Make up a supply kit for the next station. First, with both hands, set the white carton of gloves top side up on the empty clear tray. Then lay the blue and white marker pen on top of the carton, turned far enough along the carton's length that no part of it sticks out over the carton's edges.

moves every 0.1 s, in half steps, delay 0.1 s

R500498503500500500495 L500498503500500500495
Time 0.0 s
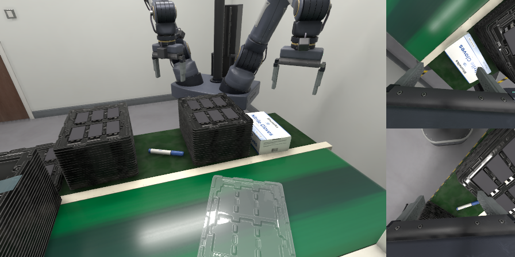C530 R474565461500600500587500451110e455487535 L578563416500600500413500549110e587484491

R510498504500496500500 L500502500499502501500
R523496506499490501485 L501506499497504503485
R537496509499480501500 L501512496497506506500
R544494510500472503490 L503514494496510507480
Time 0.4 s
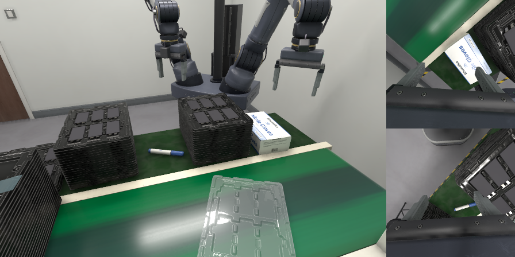C530 R478565462499600500590500456095e455487535 L578565415498600499414499551098e587484491

R547496510499466504500 L501516493496512510500
R548496509499462504490 L503516494496512510490
R544496510499464504500 L501516496494512508500
R542496509499464504490 L501516496494512508490
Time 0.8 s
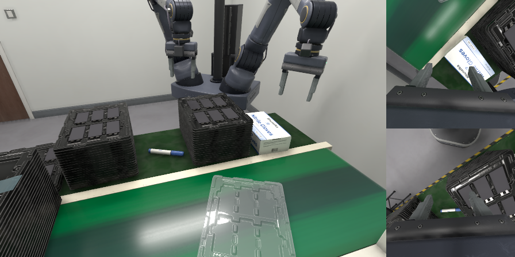C530 R488564463497600499598503480075e458486534 L579569413491600497419495558075e588485489

R540496509500462503500 L500514494494512511500
R538498507500462503490 L500512494494510511491
R537498509499464504500 L500512497496510510500
R537498509499464504491 L500510497496512510490
